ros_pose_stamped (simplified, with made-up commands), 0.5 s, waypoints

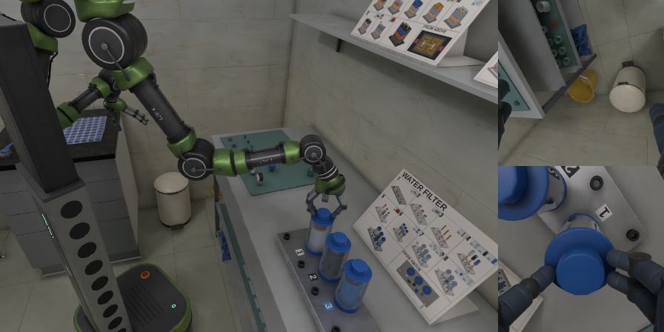R 447 -681 209, 0 -1 -100, -42 91 -1, 48, tips 0 -33 145, 12 32 146, -12 32 146. L 301 254 236, 40 -17 -90, -51 78 -37, 126, tips 0 75 145, 12 -74 147, -12 -74 147. Base. Camera -281 -987 883, 62 55 -56, 68 -73 4
right_pose: {position: {x: 0.4466, y: -0.6812, z: 0.2092}, orientation: {x: 0.216, y: -0.976, z: 0.003, w: 0.000}}
right_gripper: {position: 0.0482}
right_thumb: {thumb_x: 0.0000, thumb_y: -0.0334, thumb_z: 0.1450}
right_index: {index_x: 0.0115, index_y: 0.0322, index_z: 0.1462}
right_middle: {middle_x: -0.0115, middle_y: 0.0316, middle_z: 0.1459}
left_pose: {position: {x: 0.3013, y: 0.2545, z: 0.2364}, orientation: {x: -0.300, y: 0.927, z: -0.146, w: 0.171}}
left_gripper: {position: 0.1261}
left_thumb: {thumb_x: 0.0000, thumb_y: 0.0752, thumb_z: 0.1454}
left_index: {index_x: 0.0115, index_y: -0.0741, index_z: 0.1465}
left_middle: {middle_x: -0.0115, middle_y: -0.0741, middle_z: 0.1465}
base: {forward: 0.0000, left: 0.0000, turn_left: 0.000}

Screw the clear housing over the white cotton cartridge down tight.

right_pose: {position: {x: 0.4463, y: -0.6813, z: 0.2090}, orientation: {x: 0.213, y: -0.977, z: 0.002, w: 0.000}}
right_gripper: {position: 0.0385}
right_thumb: {thumb_x: 0.0000, thumb_y: -0.0313, thumb_z: 0.1451}
right_index: {index_x: 0.0115, index_y: 0.0242, index_z: 0.1462}
right_middle: {middle_x: -0.0115, middle_y: 0.0252, middle_z: 0.1459}
left_pose: {position: {x: 0.3010, y: 0.2544, z: 0.2365}, orientation: {x: -0.300, y: 0.927, z: -0.146, w: 0.172}}
base: {forward: 0.0001, left: 0.0000, turn_left: 0.000}
